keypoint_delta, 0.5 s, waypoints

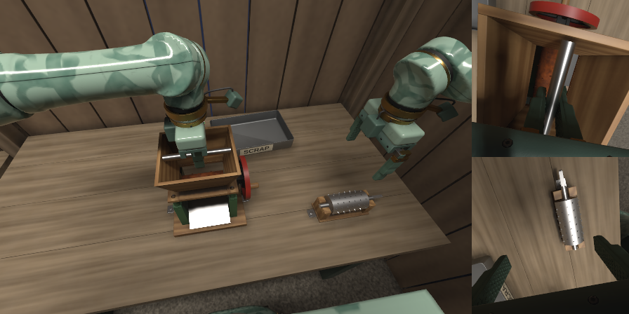R 305 377 312, 0 100 0, 15 0 -99, 110. L -81 356 282, 1 100 0, 16 0 -99, 13. Base. Head -8 51. Camera 575, 0 78 63, 100 0 0

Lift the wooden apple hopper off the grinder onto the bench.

R500500500 L473451495497500514501500488 B500500500 E500500
